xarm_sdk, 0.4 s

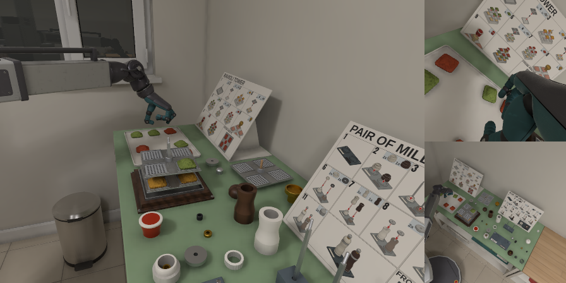R 595 556 98, -8 -6 -100, 94 33 -9, 26, tips 16 17 106, 16 79 105, 7 37 87, -9 32 78, -18 32 70. Base. Camera 744 -415 452, 6 92 -40, 100 -4 4
arm.set_servo_cartesian([595.0, 556.2, 98.0, -174.7, 1.8, 109.3])
arm.set_gripper_position(233)
arm.move_thumb(15.8, 17.4, 106.4)
arm.move_index(16.3, 79.2, 105.1)
arm.move_middle(6.5, 36.7, 87.1)
arm.move_ring(-8.6, 31.9, 78.4)
arm.move_little(-18.1, 32.4, 70.3)
base.move(0.0, 0.0, 0.0)

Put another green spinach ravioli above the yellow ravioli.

arm.set_servo_cartesian([555.3, 657.0, 60.5, -174.0, 1.3, 110.4])
arm.set_gripper_position(232)
arm.move_thumb(15.8, 17.2, 106.2)
arm.move_index(15.7, 79.0, 105.1)
arm.move_middle(6.6, 36.8, 87.2)
arm.move_ring(-9.0, 31.4, 77.6)
arm.move_little(-17.8, 32.7, 71.0)
